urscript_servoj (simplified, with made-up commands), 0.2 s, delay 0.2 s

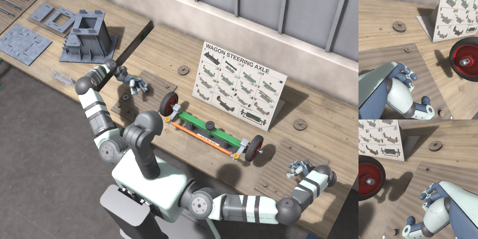R joints 125 70 37 73 54 -60 -53, 429 -390 80, -44 76 -48, 84 15 -53, 27, tips 13 12 90, 13 66 91, 5 37 63, -9 34 56. L joints 132 54 -13 74 -38 -66 9, 435 390 84, -47 -76 -46, -82 17 55, 26, tips 14 -13 90, 13 -66 92, 5 -37 63, -8 -34 56. Torso joints 706. Base. Camera -306 -552 1743, 37 36 -86, 55 -83 -11
right: servoj([2.1737, 1.2150, 0.6384, 1.2799, 0.9459, -1.0481, -0.9270])
right: rq_move(171)
right: set_thumb([0.013, 0.012, 0.090])
right: set_index([0.013, 0.066, 0.091])
right: set_middle([0.005, 0.037, 0.063])
right: set_ring([-0.009, 0.034, 0.056])
left: servoj([2.3020, 0.9357, -0.2195, 1.2849, -0.6706, -1.1603, 0.1525])
left: rq_move(172)
left: set_thumb([0.014, -0.013, 0.090])
left: set_index([0.013, -0.066, 0.092])
left: set_middle([0.005, -0.037, 0.063])
left: set_ring([-0.008, -0.034, 0.056])
set_torso([0.706])
set_base([0.000, 0.000, 0.0000])

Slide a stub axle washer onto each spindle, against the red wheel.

right: servoj([2.2485, 1.1780, 0.5137, 1.2558, 0.9071, -1.0531, -1.2442])
right: set_thumb([0.013, 0.012, 0.091])
right: set_ring([-0.009, 0.033, 0.055])
left: servoj([2.2756, 0.8936, -0.2882, 1.2196, -0.7935, -1.1488, -0.0841])
left: rq_move(173)
left: set_thumb([0.014, -0.012, 0.090])
left: set_index([0.013, -0.066, 0.091])
left: set_middle([0.005, -0.036, 0.062])
left: set_ring([-0.008, -0.033, 0.055])
set_base([0.000, 0.000, -0.0003])
